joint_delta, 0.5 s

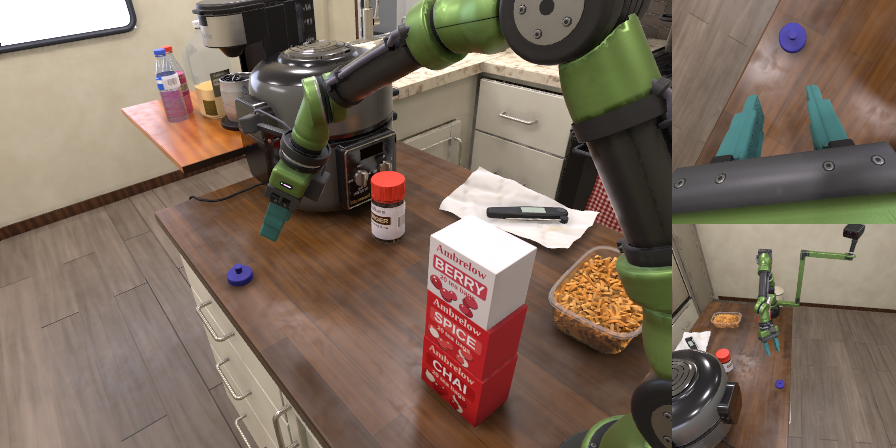R joints -2 28 2 91 8 47 119, 530 87 156, 35 26 -90, 64 -77 2, 44. Camera -6 329 527, 70 -46 -55, -59 -81 -7

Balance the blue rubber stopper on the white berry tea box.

R509651560472694206563500
